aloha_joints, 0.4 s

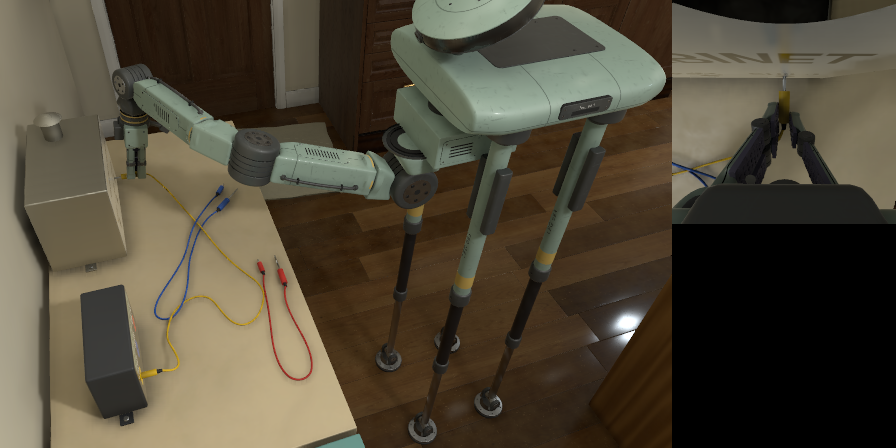R joints 2 108 94 61 -98 -91 -61, 805 -347 924, 17 0 -99, -2 -100 0, 13. Torso joints 598. Base. Camera 780 910 1859, -28 -67 -69, -93 36 3
[0.029, 1.877, 1.637, 1.059, -1.718, -1.585, -1.061, 0.11, 0.598, 0.000, 0.000, 0.000]

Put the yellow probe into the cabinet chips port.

[0.073, 1.859, 1.649, 0.949, -1.669, -1.561, -0.995, 0.00, 0.598, 0.000, 0.000, 0.000]
